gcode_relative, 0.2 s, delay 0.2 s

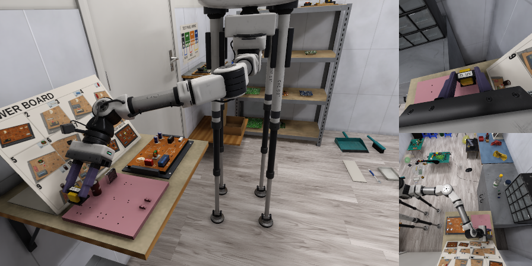R 881 -441 64, 76 -15 -63, -19 -98 0, 41. Base. Camera 1258 -48 437, -87 -16 -47, -15 99 -6

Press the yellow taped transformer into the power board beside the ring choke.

G91 G1 X-23.5 Y8.8 Z9.2 A0.0 B-0.1 C-7.7 S31.4
